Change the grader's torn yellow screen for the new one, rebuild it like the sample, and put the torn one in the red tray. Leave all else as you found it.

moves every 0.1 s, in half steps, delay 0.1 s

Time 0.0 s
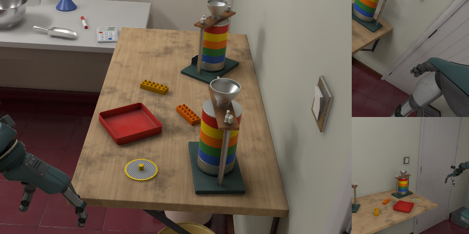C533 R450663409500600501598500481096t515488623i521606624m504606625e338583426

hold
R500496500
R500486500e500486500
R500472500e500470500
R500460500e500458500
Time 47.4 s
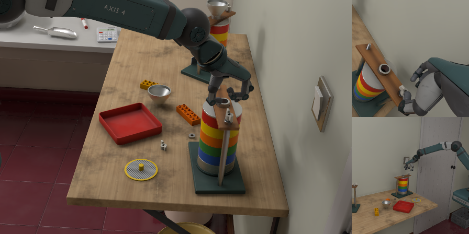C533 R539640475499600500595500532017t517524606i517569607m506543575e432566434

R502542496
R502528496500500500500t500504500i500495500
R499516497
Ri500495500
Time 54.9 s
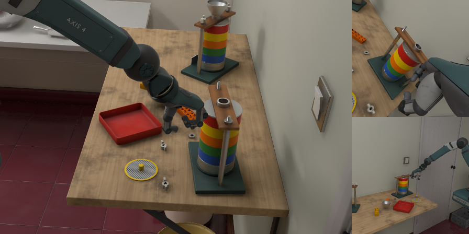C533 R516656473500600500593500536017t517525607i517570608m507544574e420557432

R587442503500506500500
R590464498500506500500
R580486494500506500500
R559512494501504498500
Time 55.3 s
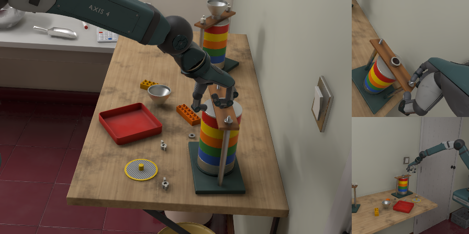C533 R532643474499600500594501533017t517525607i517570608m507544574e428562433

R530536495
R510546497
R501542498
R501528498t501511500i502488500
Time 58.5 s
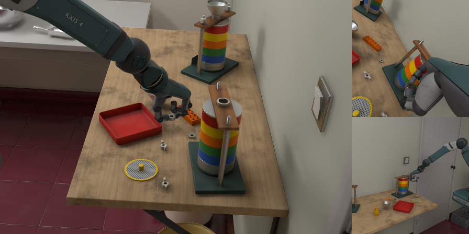C533 R506662488500600500588500548007t518531606i519560608m507545562e419558437

R435584549499486502500
R435584547500486500500
R437586548500484500500
R441588545500486500500
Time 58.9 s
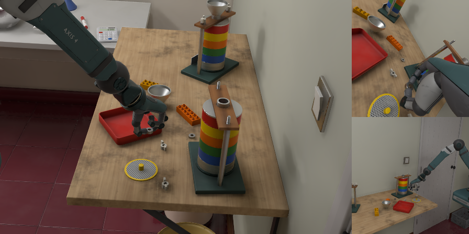C533 R492680498500600500582500557007t518531606i519560608m507545562e422562445

R448588542502488501500
R465580527502492501500
R482566512500496500500
R494544504
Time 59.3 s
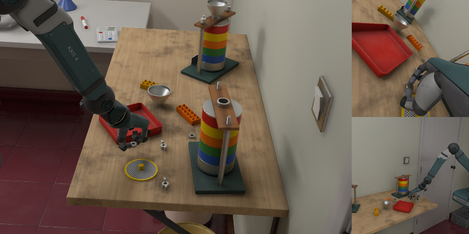C533 R482698505500600500577500564007t518531606i519560608m507545562e427570455

R497528501
hold
hold
R500502500
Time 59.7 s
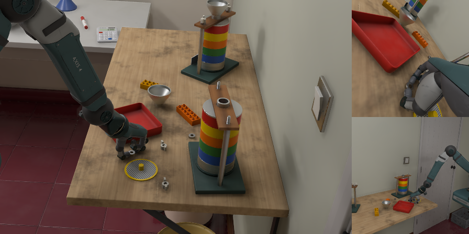C533 R481705506500600500577500564007t518531606i519560608m507545562e430574458

hold
Rt500501499i500496498
Rt500501500i500499500
Rt500499500i500501500
Rt499497500i500503500
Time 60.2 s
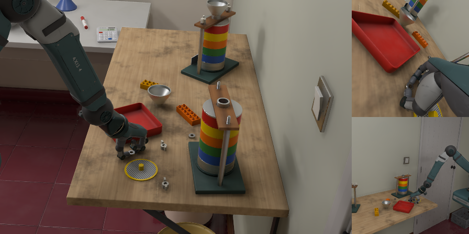C533 R481705506500600500577500564007t518531606i518560607m507545562e430574458

Rt499494500i500505500
Rt499492501i499510500m500499505
Rt499492502i498510501m500498507
Rt499494501i498509501m500499508
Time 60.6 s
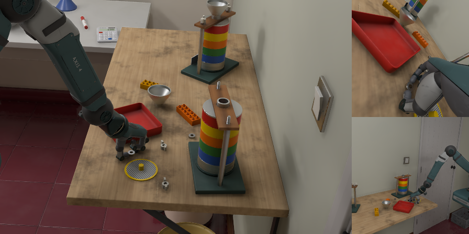C533 R481705506500600500577500564014t517526606i518565607m507545563e430575458

R501498498t500496500m499500506
R501484498t500501499i499500500m499500505
R503462499t501505499i501495499m500500502
R512434496500502500500t500508498i501492498m500500497
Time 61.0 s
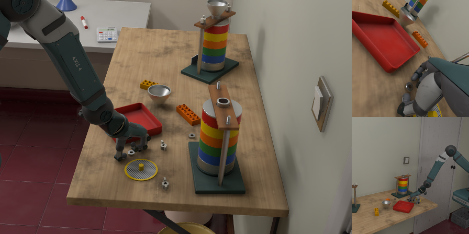C533 R481704506500600500577500564023t517521606i516573608m506543572e429574457

R526414494500504500500t500507499i501493498
R545406490500508500500t500502500i500499500m500500499
R558408489500510500500t500494501i499506501m500500503
R565410488500510500500t499490501i498510502m500500504
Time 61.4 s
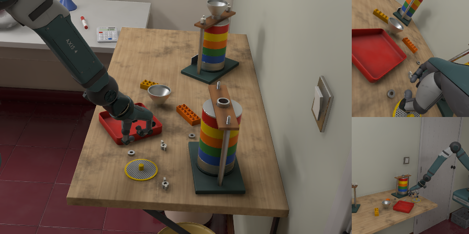C533 R487688505500600500579500562011t517528605i518565606m506543570e424566450

R566412486500510500500t499491501i499509501
R568412482500510500500
R570414483500510500500i500502500
R572416482500510500500
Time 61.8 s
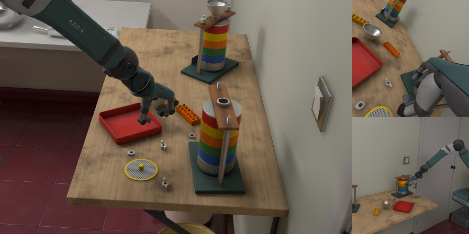C533 R500669502500600500583500556026t516518607i516576607m506543574e421561444

R575420481500510500500
R582426480500510500500
R588436480500510500500
R596450481500510500500
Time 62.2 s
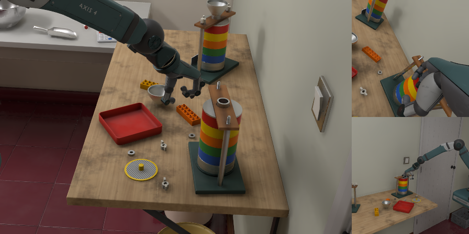C533 R516652498500600500587500549027t516518607i516576607m506543574e423562441

R598464482501510498500
R584482485501508498500
R564498487501506498500
R536522491
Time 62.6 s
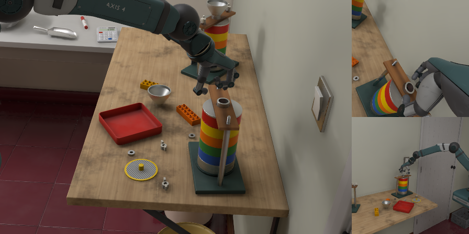C533 R535644495500600500590500543027t516518607i516576607m506543574e433569442

R513540495
R501542498500500500500
R500532500
R500518500
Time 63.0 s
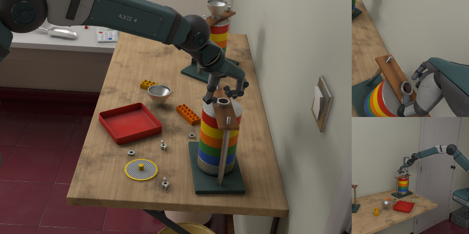C533 R539650494500600500591500542027t516518607i516576607m506543574e438573443

hold
hold
Rt501505500i501495500
hold
